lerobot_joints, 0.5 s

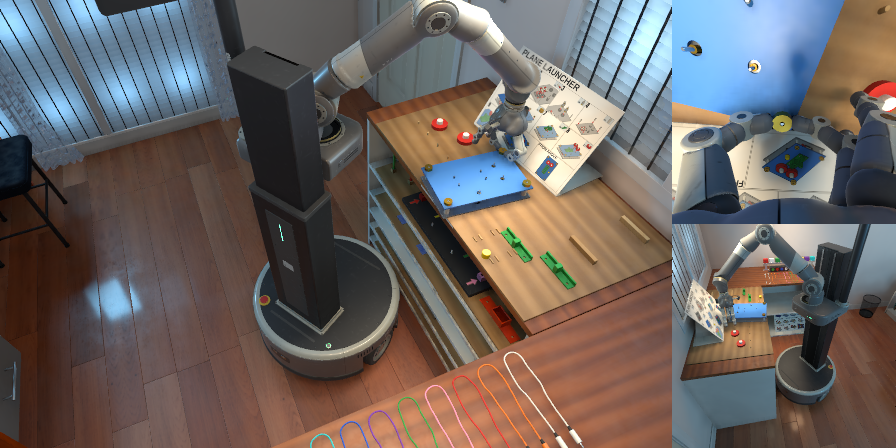R joints 58 44 18 95 -32 51 -112, 475 -410 861, 0 0 -100, 39 92 0, 21, tips 0 -26 158, 30 95 176, 0 19 161, -30 97 176. Torso joints 757. Base. Camera -793 -794 1955, 49 44 -76, 62 -78 -5
{"j1.pos": 58.1, "j2.pos": 43.8, "j3.pos": 18.2, "j4.pos": 95.4, "j5.pos": -31.6, "j6.pos": 50.8, "j7.pos": -111.6, "grip.pos": 14, "thumb_x.pos": 0.0, "thumb_y.pos": -25.6, "thumb_z.pos": 158.3, "index_x.pos": 30.3, "index_y.pos": 94.7, "index_z.pos": 176.0, "middle_x.pos": 0.0, "middle_y.pos": 18.7, "middle_z.pos": 160.8, "ring_x.pos": -30.3, "ring_y.pos": 96.5, "ring_z.pos": 176.0, "t1.pos": 757.1, "forward.pos": 0.0, "left.pos": 0.0, "turn_left.pos": 0.0}

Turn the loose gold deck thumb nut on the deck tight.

{"j1.pos": 59.1, "j2.pos": 41.7, "j3.pos": 18.5, "j4.pos": 95.7, "j5.pos": -31.2, "j6.pos": 52.8, "j7.pos": -112.9, "grip.pos": 25, "thumb_x.pos": 0.0, "thumb_y.pos": -30.9, "thumb_z.pos": 158.1, "index_x.pos": 30.3, "index_y.pos": 113.7, "index_z.pos": 165.2, "middle_x.pos": 0.0, "middle_y.pos": 29.0, "middle_z.pos": 159.9, "ring_x.pos": -30.3, "ring_y.pos": 117.3, "ring_z.pos": 163.1, "t1.pos": 757.0, "forward.pos": -0.3, "left.pos": 0.0, "turn_left.pos": 0.0}
